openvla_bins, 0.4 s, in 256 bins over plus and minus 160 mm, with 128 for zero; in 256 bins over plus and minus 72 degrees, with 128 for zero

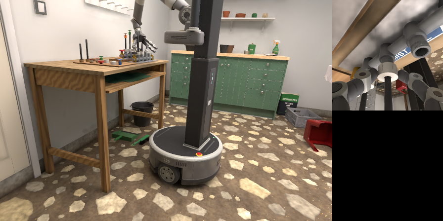R -209 -512 1704, 19 97 -14, 92 -13 36, 34, tips 0 -30 176, 30 124 157, 0 28 178, -30 124 157. Base. Camera 999, 5 -95 -32

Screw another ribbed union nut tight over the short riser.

131 128 129 126 174 143 27 128 138 124 128 120 134 128 115 122 128 120 134 128 128 128
